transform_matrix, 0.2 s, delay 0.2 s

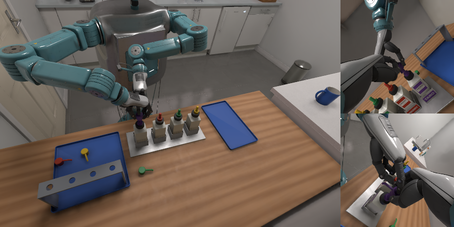R 477 -207 205, 0 1 -100, 28 96 1, 17, tips 15 30 124, 25 60 125, 7 63 125. L 426 -175 201, 35 -13 -93, -87 33 -37, 0, tips 33 -78 94, 29 -110 121, 5 -40 64. Base. Camera 869 -388 710, -50 44 -75, 57 81 10
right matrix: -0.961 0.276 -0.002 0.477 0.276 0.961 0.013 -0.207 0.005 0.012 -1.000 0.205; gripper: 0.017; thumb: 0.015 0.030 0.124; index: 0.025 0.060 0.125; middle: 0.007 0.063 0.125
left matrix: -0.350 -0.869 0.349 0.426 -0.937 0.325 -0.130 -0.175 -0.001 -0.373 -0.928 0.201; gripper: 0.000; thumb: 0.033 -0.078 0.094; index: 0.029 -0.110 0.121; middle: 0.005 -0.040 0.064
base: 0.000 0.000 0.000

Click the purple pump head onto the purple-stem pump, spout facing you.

right matrix: -0.961 0.277 -0.005 0.476 0.277 0.961 0.012 -0.207 0.008 0.010 -1.000 0.202; gripper: 0.002; thumb: 0.019 0.055 0.115; index: 0.021 0.044 0.119; middle: 0.006 0.053 0.121
left matrix: -0.350 -0.870 0.349 0.426 -0.937 0.325 -0.128 -0.175 -0.002 -0.372 -0.928 0.196; thumb: 0.032 -0.079 0.095; index: 0.029 -0.110 0.122
